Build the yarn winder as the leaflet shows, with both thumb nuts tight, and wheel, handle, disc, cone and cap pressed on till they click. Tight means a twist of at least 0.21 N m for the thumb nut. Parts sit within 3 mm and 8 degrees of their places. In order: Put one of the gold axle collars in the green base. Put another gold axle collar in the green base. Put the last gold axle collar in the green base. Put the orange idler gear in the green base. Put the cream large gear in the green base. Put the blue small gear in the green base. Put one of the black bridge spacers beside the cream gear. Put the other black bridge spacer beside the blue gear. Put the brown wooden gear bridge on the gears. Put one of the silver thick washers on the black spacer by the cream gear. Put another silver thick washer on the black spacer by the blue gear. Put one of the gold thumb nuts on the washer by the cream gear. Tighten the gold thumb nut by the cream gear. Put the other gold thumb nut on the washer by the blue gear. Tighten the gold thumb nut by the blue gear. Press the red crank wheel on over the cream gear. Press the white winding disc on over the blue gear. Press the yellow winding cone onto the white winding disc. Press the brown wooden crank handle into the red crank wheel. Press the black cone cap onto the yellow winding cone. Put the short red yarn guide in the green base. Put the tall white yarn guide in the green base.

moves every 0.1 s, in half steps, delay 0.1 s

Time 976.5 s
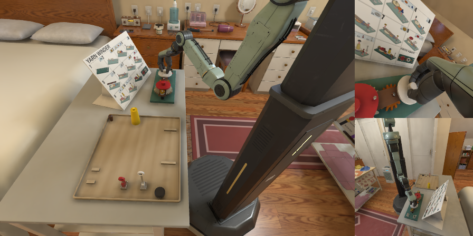C544 R491633496499600501432499573016t520539648i531574649m508574649r487552568e564604411

Rt501512497i499495499m500495499
Rt500499500i500499500m500499500
Ri500501500m500501500
hold
Rt500500499i500501500m500501500
Ri500501500m500502500
Rt500495500i500505500m500506500r500500501
Rt500493501i500508500m500508500r500498505
Rt500492501m500506500r500497508
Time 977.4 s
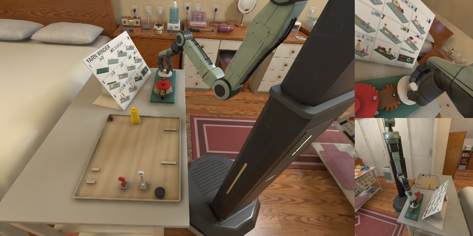C544 R491633496499600501432499573025t520535648i531579649m508579649r487552568e564604411

Rt500493501i500504501m500502501r500497508
R500492500t500494501r500499506
R500476500t500495501r500500504
R498462493t500496500i500504500m500504500
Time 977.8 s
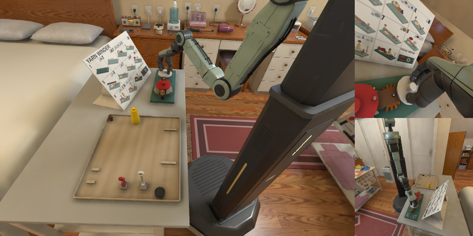C544 R491632496499600501432499573037t519527649i531584650m508583650r487549578e564604411

R494456482t500495500i500507500m500508500
R488458464
R481466445
R474476424
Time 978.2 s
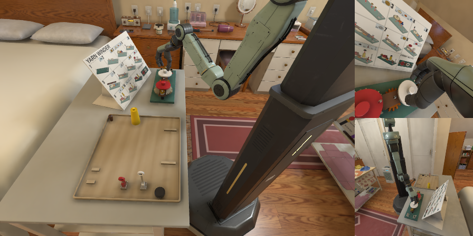C544 R489622490499600501432498573049t519522649i531590650m508590650r487549579e563603411

R470482410
R468488406
R467492405
R467496402
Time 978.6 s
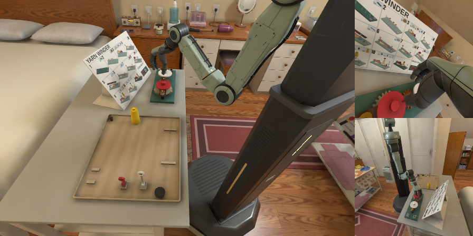C544 R482619470499600502432498573050t519522649i531591650m508590650r487549579e564605404

R467500402
R468500404
R468502404
R467504405496500499500
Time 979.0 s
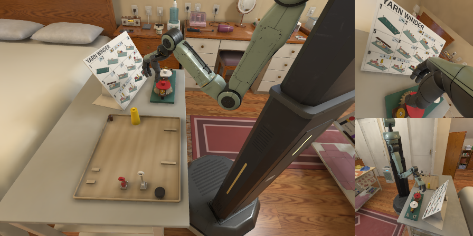C544 R475618449499600502432498574050t519522649i531591650m508590650r487549579e566606398

R467504405
R467506405
R467506402
R468506404
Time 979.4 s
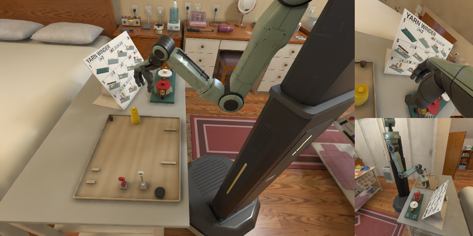C544 R468620427500600501432499574050t519522649i531591650m508590650r487549579e565606394

R468508406498498499500
R471508416
R475506427
R480506442
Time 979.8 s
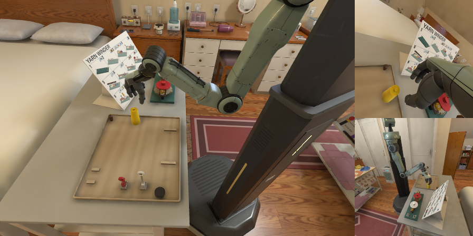C544 R461621407500600501432499573050t519522649i531591650m508590650r487549579e561605391

R488504459
R492502475
hold
R498500499
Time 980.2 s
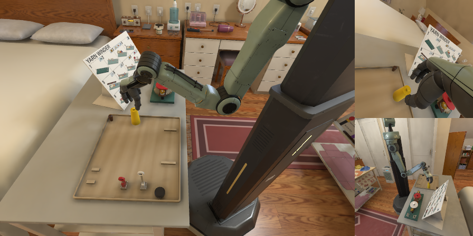C544 R459622399500600501432500573050t519522649i531591650m508590650r487549579e558605388

hold
hold
R502514501
R502530501
R500540500
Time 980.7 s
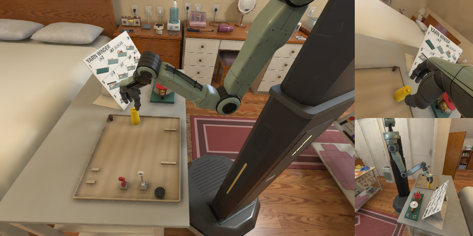C544 R458623399500600500432500573050t519522649i531591650m508590650r487549579e558605388

R500546500
R501550498
R501548498
R500536500
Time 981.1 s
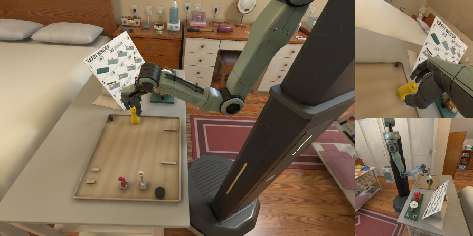C544 R459633399500600500432500573050t519522649i531591650m508590650r487549579e562605389

R500526500
R500514500
hold
hold
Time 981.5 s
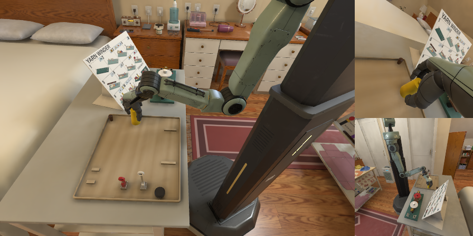C544 R458639399500600500432500573050t519522649i531591650m508590650r487549579e564606389

Rt500504500i500498500m500498500
Rt500508500i500495500m500495500
Ri500495500m500495500
Rt500506500i500494500m500495500
Rt500505500i500494500m500495500
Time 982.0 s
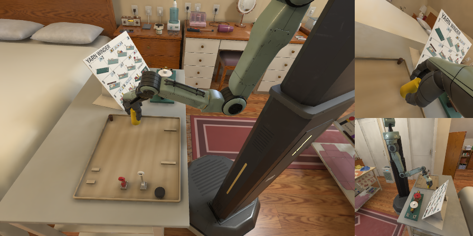C544 R458639399500600500432500573039t519528649i531587650m508586650r487549579e564606389

Rt500504500i500494500m500495500
Rt500505500i500494500m500495500
Rt500505498i499497499m500498499
Rt501516495i499493498m500494497r500500498
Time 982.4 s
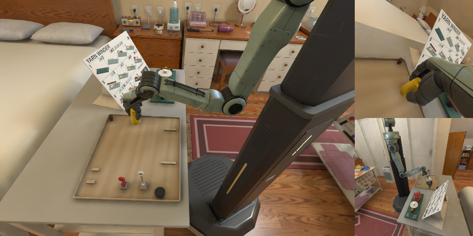C544 R458639399500600500432500573032t519531649i531581650m508582650r487549579e564606389

Rt502526491i498489496m500489495r500500496
Rt503528491i498487496m500487495
R500492500i498486496r500500497
R500486500r500500497
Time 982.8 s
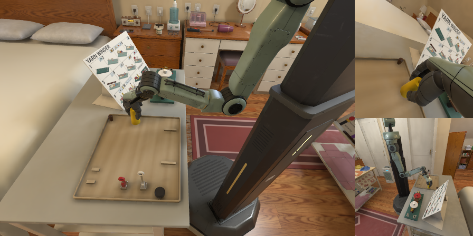C544 R458639399500600500432500573028t520534648i531581650m508581649r487549576e564606389

R500478500r500500497
R502472501r500500497
R500472500r500501497
R500474500
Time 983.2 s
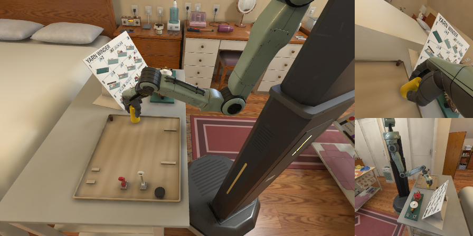C544 R459635399500600500432500573028t520534648i531581650m508581649r487549572e563606389

R500484500r500501497
hold
hold
R504494517r499502499
